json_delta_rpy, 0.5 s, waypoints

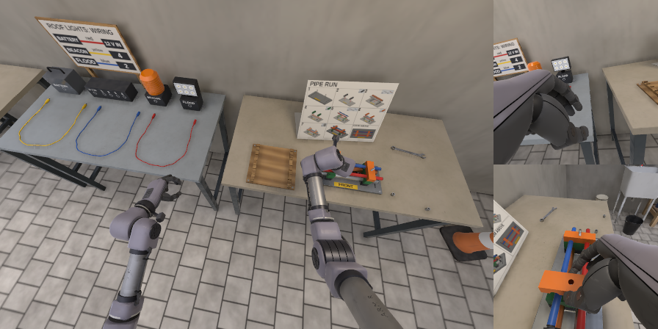R 611 -405 122, 52 -9 -85, -34 -94 -11, 14, tips 15 26 124, 22 64 126, 5 45 63, -12 43 55, -28 40 51. L 475 273 153, 34 -41 -84, -94 -15 -31, 26, tips 15 -26 124, 22 -67 125, 5 -68 125, -11 -40 66, -27 -37 60. Base. Head 0 63. Camera 223 0 853, 45 0 -89, 0 -100 0

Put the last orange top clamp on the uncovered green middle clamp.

{"right": {"position": {"x": 0.1, "y": -0.1, "z": -7.3}, "rotation": {"roll": 0.0, "pitch": -0.1, "yaw": 0.1}, "grip": 0.00, "thumb": {"thumb_x": 5.0, "thumb_y": 25.0, "thumb_z": -8.0}, "index": {"index_x": -1.9, "index_y": -22.6, "index_z": -8.7}, "middle": {"middle_x": 0.0, "middle_y": -0.8, "middle_z": 0.8}, "ring": {"ring_x": 0.3, "ring_y": -1.2, "ring_z": 1.2}, "little": {"little_x": 0.2, "little_y": 0.1, "little_z": -0.1}}, "left": {"position": {"x": 0.2, "y": -0.4, "z": 0.2}, "thumb": {"thumb_x": 0.0, "thumb_y": -0.1, "thumb_z": 0.0}, "index": {"index_x": 0.3, "index_y": 0.0, "index_z": 0.0}, "ring": {"ring_x": -0.2, "ring_y": 0.1, "ring_z": -0.8}, "little": {"little_x": 0.0, "little_y": 0.0, "little_z": 0.1}}, "base": {"forward": 0.1, "left": -0.3, "turn_left": 0.0}}
